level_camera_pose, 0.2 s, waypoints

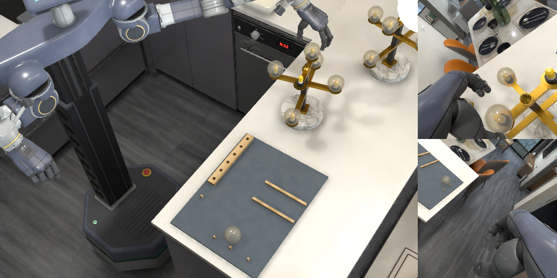R -537 1203 791, 0 100 0, 85 0 -53, 24, tips 15 20 125, 15 74 126, 6 44 75, -10 40 66, -21 40 59. L 258 1285 1343, 1 100 0, -84 0 54, 71, tips 15 -3 124, 24 -89 126, 7 -90 126, -10 -42 58, -22 -41 53. Base. Camera 1614, -6 80 59, 100 8 0
R366801448500600500585500447024t500500500i500500500m500500500r500500500l500500500 L565821586501600500416500554071t500500500i500500500m500500500r500500500l500500500 B500500500

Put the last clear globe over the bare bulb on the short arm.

Rt501501500i499500500r500499500 L559819576500600500417500556075t500502500i500497500m500497500r500502505l501501504
